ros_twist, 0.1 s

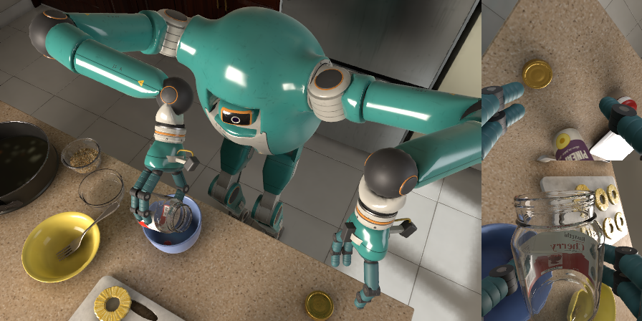R 518 45 157, 69 20 -69, 72 -25 65, 62, tips 0 -42 145, 12 38 146, -12 38 146. L 459 426 157, 33 9 -94, 75 58 32, 72, tips 0 45 146, 12 -44 147, -12 -44 147. Camera 750 369 816, -52 -30 -80, -49 87 -1

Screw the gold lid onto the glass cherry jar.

right_twist: {linear: {x: 0.018, y: 0.235, z: 0.030}, angular: {x: 0.33, y: 0.21, z: -0.56}}
right_gripper: {position: 0.048}
right_thumb: {thumb_x: 0.000, thumb_y: 0.000, thumb_z: 0.000}
right_index: {index_x: 0.000, index_y: 0.000, index_z: 0.000}
right_middle: {middle_x: 0.000, middle_y: 0.000, middle_z: 0.000}
left_twist: {linear: {x: 0.015, y: 0.006, z: -0.042}, angular: {x: -0.22, y: 0.05, z: 0.53}}
left_gripper: {position: 0.072}
left_thumb: {thumb_x: 0.000, thumb_y: 0.000, thumb_z: 0.000}
left_index: {index_x: 0.000, index_y: 0.000, index_z: 0.000}
left_middle: {middle_x: 0.000, middle_y: 0.000, middle_z: 0.000}
